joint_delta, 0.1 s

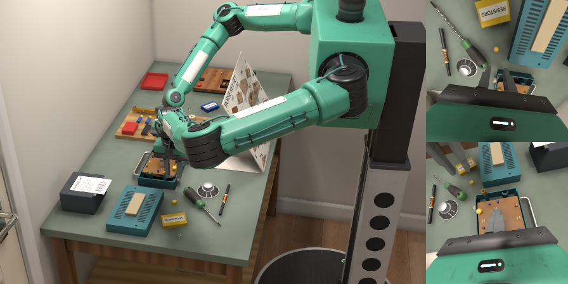R joints 77 28 -116 82 133 -21 113, 617 -13 70, 9 71 -69, 99 -12 1, 0. L joints 80 31 -105 97 78 -71 -27, 558 118 99, 0 0 -100, 99 -11 0, 28. Torso joints 763. Base. Camera 278 1639 1245, 8 -83 -55, -99 -10 0

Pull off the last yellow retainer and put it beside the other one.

R495490489487497498504501 L495429512451510486519500 T499 B500500500
